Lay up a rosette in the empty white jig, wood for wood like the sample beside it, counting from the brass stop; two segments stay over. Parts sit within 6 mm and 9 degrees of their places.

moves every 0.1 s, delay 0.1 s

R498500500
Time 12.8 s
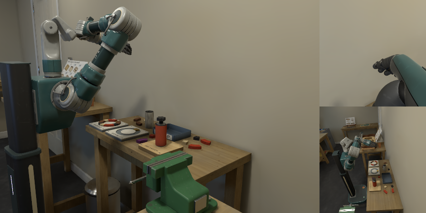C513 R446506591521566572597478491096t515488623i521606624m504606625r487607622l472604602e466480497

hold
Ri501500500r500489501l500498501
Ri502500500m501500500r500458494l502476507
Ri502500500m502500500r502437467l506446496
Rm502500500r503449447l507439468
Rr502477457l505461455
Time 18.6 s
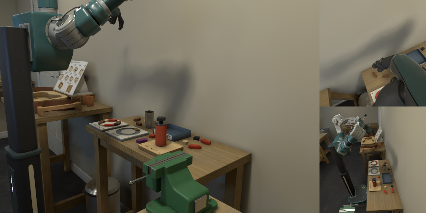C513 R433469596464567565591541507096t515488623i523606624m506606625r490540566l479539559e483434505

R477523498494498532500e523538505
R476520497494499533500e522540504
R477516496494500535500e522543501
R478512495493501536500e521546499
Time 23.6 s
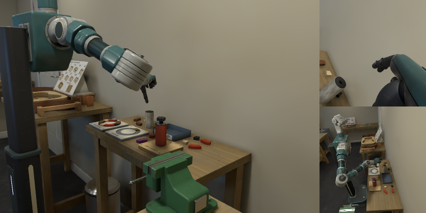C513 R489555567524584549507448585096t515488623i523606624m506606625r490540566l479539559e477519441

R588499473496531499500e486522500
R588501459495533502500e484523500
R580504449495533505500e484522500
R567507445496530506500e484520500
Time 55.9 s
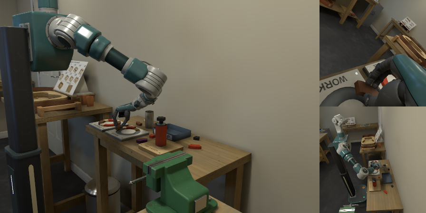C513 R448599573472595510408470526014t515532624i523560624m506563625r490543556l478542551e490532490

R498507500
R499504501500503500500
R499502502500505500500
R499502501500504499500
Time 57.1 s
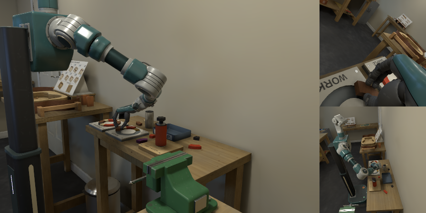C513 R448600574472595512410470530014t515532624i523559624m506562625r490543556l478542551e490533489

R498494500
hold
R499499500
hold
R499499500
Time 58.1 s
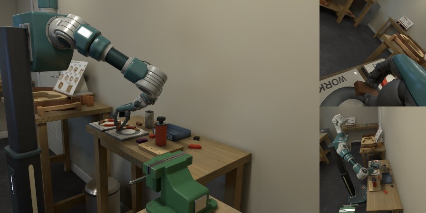C513 R449598573472595511409470528014t515532624i523559624m506563625r490543556l478542551e491532489

R498510499
R498507500
R499504501500504499500
R499502503500507500500
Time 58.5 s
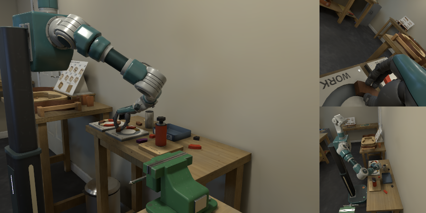C513 R449602573472595511409470528014t515532624i523559624m506563625r490543556l478542551e490533489

R499500502500505500500
hold
hold
hold
hold
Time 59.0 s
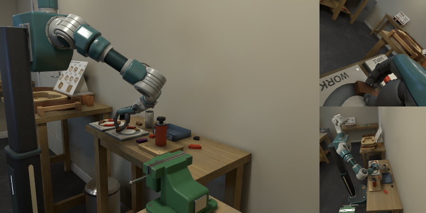C513 R449602574472595512411470533014t515532624i524559624m507563625r490543556l478542551e490534488

Rt500506499m499493497
Rt500502500m500497499
Rt500499500i500501500m500501500
Rt500499500i500502500m500502500
Rt500498500i500503500m500503500
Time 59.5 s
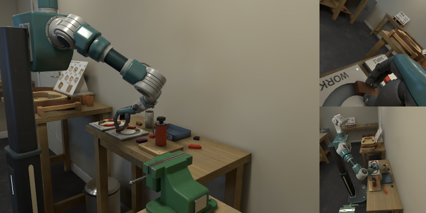C513 R449602574472595512411470533016t515531624i524560624m506563625r490543556l478542551e490534488

Rt500498500i500503500m500503500
Rt500494500i500506500m500505500r500499501l500499501
Rt500493500i500506501r500500503l500500503
Rt500493500r500498506l501498505
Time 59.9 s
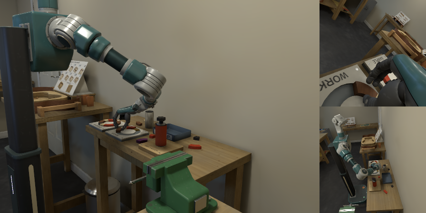C513 R449602574472595513411470533025t515527624i524566625m506568625r490542557l478541552e490534488

Rt500494500r500499503l501499503
R499499500t500492500i500503500m500502500r501497504l501498504
R499494500t500488500i500507500m500506500r500498504
R499486500t500488501
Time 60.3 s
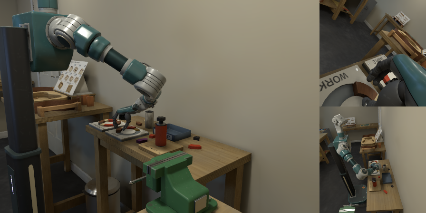C513 R449602574472595512411470533033t515522624i524569625m506570625r490540562l479539557e490534488

R500470501501501498500t500496501r500500502l500500502e509484493
R502457503503503496500t500503501m500501500r500501501e512476488
R510447508509507489500t500505500r500501501
R519444515514510482500
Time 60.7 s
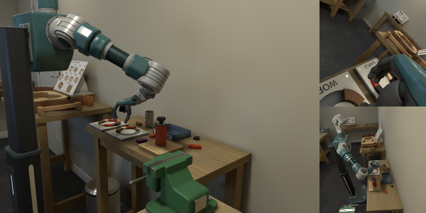C513 R450589575477596516410472535044t515516625i524575625m506575625r490540565l478539559e493528485

R531452524514513478500
R540466533512515478500
R549481540508516483500e507486512
R554492543505516489500
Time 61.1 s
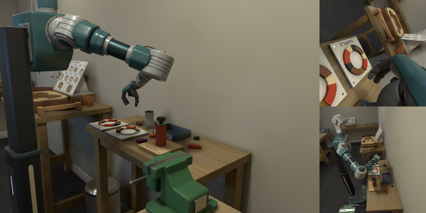C513 R466571586510593535413491549042t515518624i524575625m506575625r490540566l478539560e497517480

R556505543503517495500
R553516541500516499500
R545525535493513504500
R534530528487510508500
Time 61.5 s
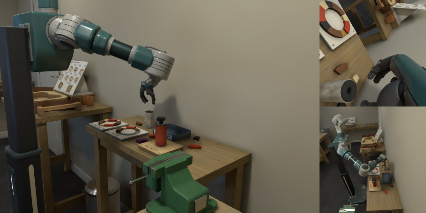C513 R489574603523592532426495567041t515518624i524575625m506575625r490540566l478539560e498517491

R522531519486507509500
R513530512488504507500
R507530507491502505500e490508530
R504530504494502504500
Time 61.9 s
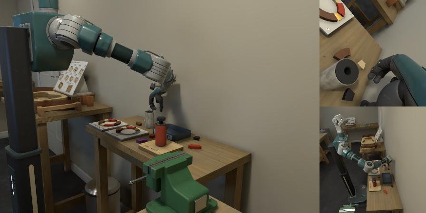C513 R498587610513598513432499574041t515518624i524575625m506575625r490540566l478539560e495522508

R502527503496501502500
R500523501498501501500
R499515501
R499510499500500500500
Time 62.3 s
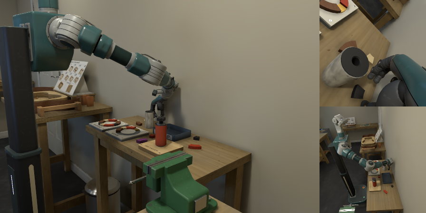C513 R500598611510599508433501575041t515518624i524575625m506575625r490540566l478539560e491526516

hold
hold
hold
R498504500t500501500m500499500
R498509500t500505499i500497499m500497499l500500499
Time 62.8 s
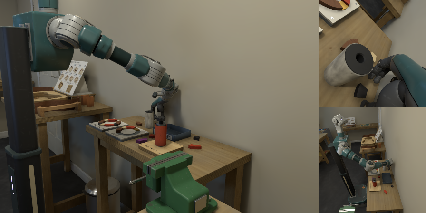C513 R500599611510599508433501574041t515518624i524575625m506575625r490540566l478539560e490527516

R498513500t500502500i500498500m500498500l501500500
R498514500t500502500i500499500m500499500
R498511499t501505499i500498500m500497499r500500499l500500499
R499506499t500501500i500500501m500499500r500500501l500500501
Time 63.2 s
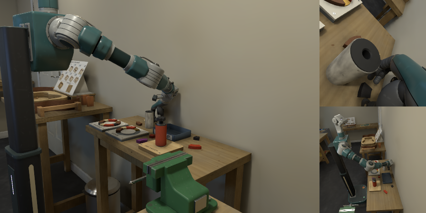C513 R500604611510599508433501574037t515521624i524573625m506573625r490540566l479539559e488529518

R500502498t500504500i500498500m500498500r500500499l500500499
R501501496t500498501i500499500m500501501r500500501l500500501
R504500491
R507499487
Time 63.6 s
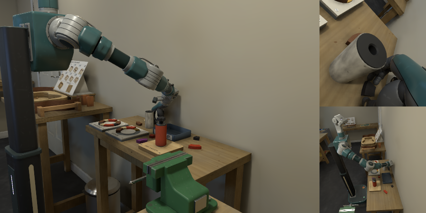C513 R500606610510599508433501575032t515524624i524571625m506571625r490540565l479539559e488530518

R510499483t500499500
R511499483
R508499487e504497494
R504498492t500497500i500503500m500502500
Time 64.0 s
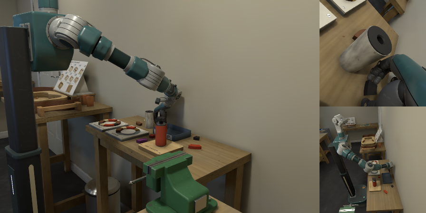C513 R505606603510599508433501575034t515522624i524571625m506572625r490540566l478539560e490530512

R500495498m500503500
R498491500t500497500i500503500
R498484501
R498480500
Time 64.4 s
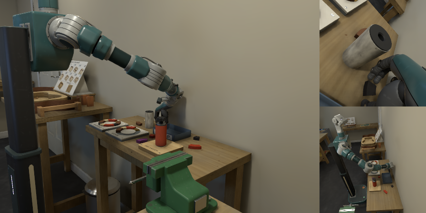C513 R506605602510599508433501574040t515520624i524574625m506575626r490540566l478539560e491529511

R498485500
hold
hold
hold
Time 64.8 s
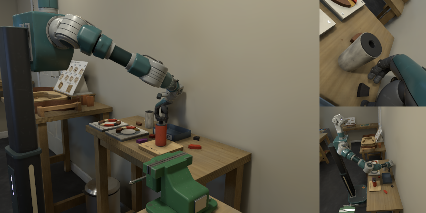C513 R506599602510599508433501574041t515519624i524575625m506575626r490540566l478539560e492526510

R498496500
R498492500
R499485500
R498479500
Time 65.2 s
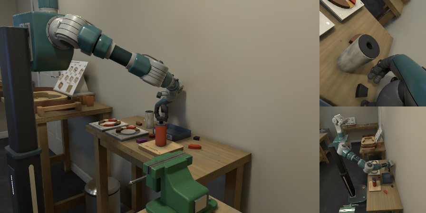C513 R505597602510599508433501574041t515519624i524575625m506575626r490540566l478539560e493526509

R496472500500501500500
R494468500499502500500e508485493
R492466500499503500500e509483493
R491466501500505501500e508484492
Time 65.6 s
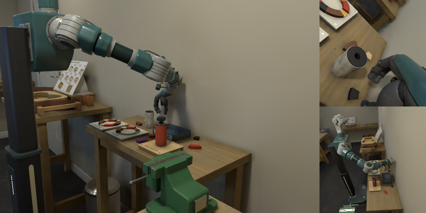C513 R504586602510599507435501576041t515519624i524575625m506575626r490540566l478539560e495521506

R488467501500506501500e506487491
R485467501500508501500e506485491
R476461503500517502500
R469456504501527503500
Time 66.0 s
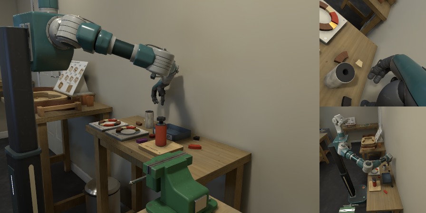C513 R499572603509599506443500582041t515519624i524575625m506575626r490540566l478539560e498515502

R471464504502535503500e504491485
R479478503502539504500e497512489
R492493503503543505500e491531493
R513510502504547504500e488535495
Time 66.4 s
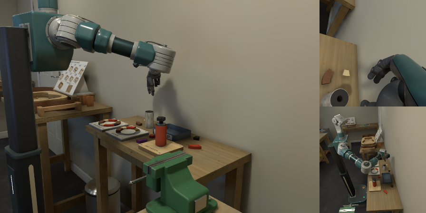C513 R489559604505600506496494600041t515519624i524575625m506575626r490540566l478539560e499515496

R527525500505545503500
R530533499504534501500
R524535499503522500500
R518535499502513500500
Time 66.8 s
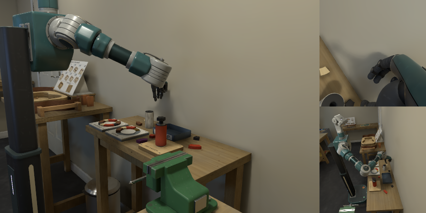C513 R499569604505600509542490590041t515519624i524575625m506575626r490540566l478539560e495524495

R512534498501508500500
R508533498500505499500
R506531499500503499500
R504528500500502499500
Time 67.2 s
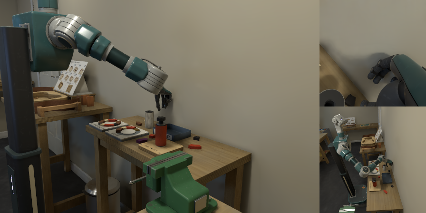C513 R504584604506599510552489585040t515519624i524575625m507573625r490540566l478539560e491532495

R503523501
R503517501m499504500
R502510501499501501500
Rm499506500
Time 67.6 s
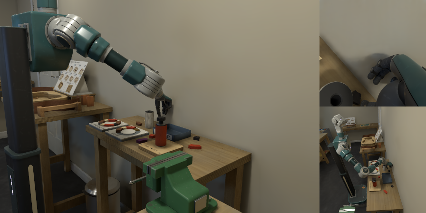C513 R505591604507599511552487584039t515519624i524575625m507571625r490540566l478539560e489535495

R502502501
Rm499506500
Rm499507500
R502500500t500497500i500503500m499510500
R500501497497500503500m499511500e504494500
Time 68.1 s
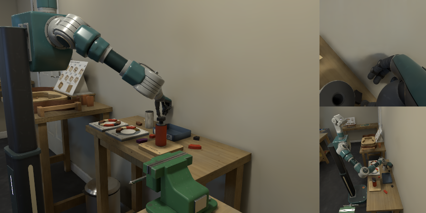C513 R505592604507599511553487584040t515519624i524575625m507573625r490540566l478539560e489535495

R499502494496500504500t500497500i500503500m499511500
R498504493496500504500t500496500i500504500m498511500
R497506493497500504500t500496500i500504500m498509500
R496507493497500503500t500494500i500506500m498510499
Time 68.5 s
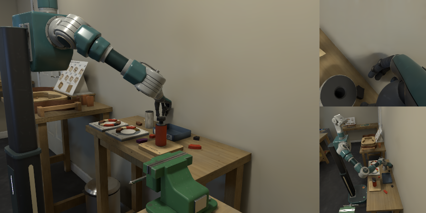C513 R504593601503600507553492585053t515514624i524579625m506585625r490540566l478539560e490534495

R496508495498500502500i500504500m500505500
R496508497t500493500i500506500m501503500
R496508498499500501500m501498501
R498508499t500493500i500507500m501500501
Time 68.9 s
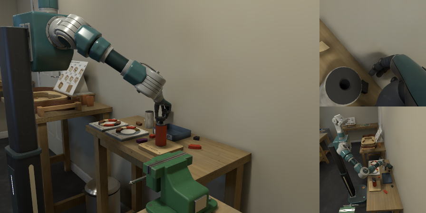C513 R503597600501600506553495585066t515508625i524586625m505592625r490540566l478539560e489535494

R499509500m501500500
R499509500t500495500i500505500m501503500
R498508500m500502500
R498508500
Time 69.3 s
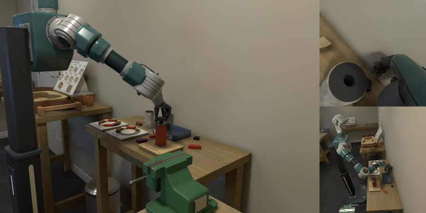C513 R503600599500600505553496585076t515501625i524592625m506593625r490540566l478539560e488536494

R498508500
R498509499
R499509499
R499508500
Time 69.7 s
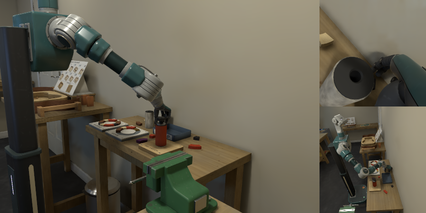C513 R503604599500600505553496585078t515500625i524593625m506593625r490540566l478539560e487537495

R499505500
R498502500
hold
hold
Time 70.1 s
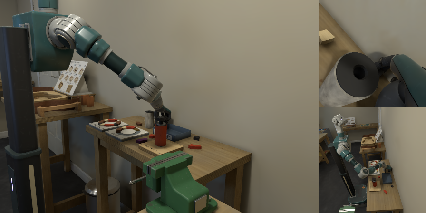C513 R503606599500600505553496585078t515500625i524593625m506593625r490540566l478539560e486539495

Rt500504500i500496500m500496500
Rt500509500i500490500m500490500
Rt500511500i500488500m500488500
Rt500511500i500488500m500488500
Rt500510500i500490500m500493500
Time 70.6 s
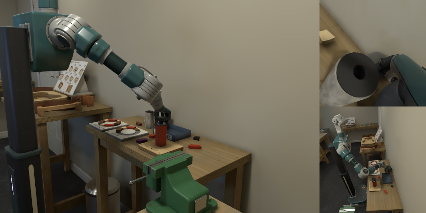C513 R503606599500600505553496585058t515509625i524582625m506583626r490540566l478539560e486539495

Rt500508500i500495500m500495500
Rt500503500i500497500m500496500
Rt500503500
Rt500503499i500497499m500497499r500500499l501500499
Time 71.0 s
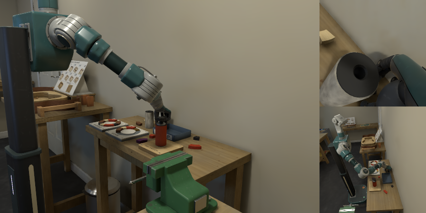C513 R503606599500600505553496585043t515518625i524575626m506576626r490540566l478539560e486539495

Rt500501500i500499500m500499500r500500499l501500500
Rt500504500i500496500m500495500r500501500
R499499500t500504500i500496500r500500501
Rt500505500i500495500m500495500
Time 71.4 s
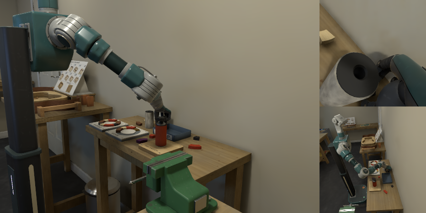C513 R503606599500600505553496585036t515521624i524572625m506572625r490540566l479539560e486539495

R499498500t500504500i500495500m500495500
Rt500504500i500496500m500495500
Rt500504500i500495500m500495500
Rt500504500i500495500m500495500
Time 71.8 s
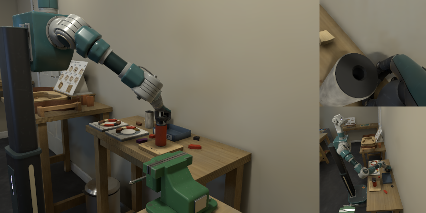C513 R503606599500600505553496585025t515526624i524566625m506566625r490540567l479539560e487538495

Rt500499500i500495500m500495500
Rt500503499i500499499m500499499r500500499
R498499500t501509498i499499499m500498498r500500498l500500498
R498496500t501514497i499498499m500497498r500500497l500500497
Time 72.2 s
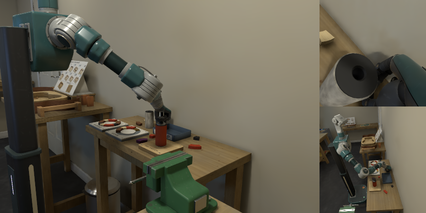C513 R503606600500600505553496585022t515526624i524563625m506563625r490540566l479539560e487538495

R499490500i499496499m500495498r500500497
R499483499i500494498m500494498r500500497l501500497
R499477496501500499500r500500497e507489492
R500473491503501498500r500500497l501501498e508488484
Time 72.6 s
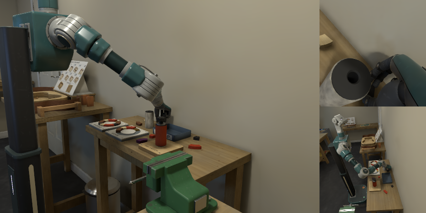C513 R503601599500600505553496585020t515528624i524564625m506564625r490540562l479539556e487537494

R501473484505502496500i499495499r500500497l500500498
R501476478507502494500
R502478472508503493500r500501497l500500498
R502481467509503492500
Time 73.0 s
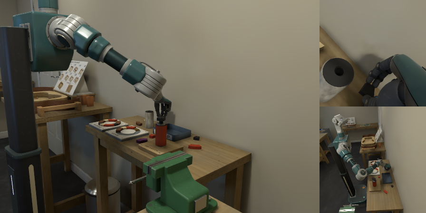C513 R504591592507599513554485583020t515528624i524564625m506564625r490540559l479539554e490533485

R500483458509505491500
R496483443510508489500r499501499l500501499
R489483432509511490500
R478485431506513495500
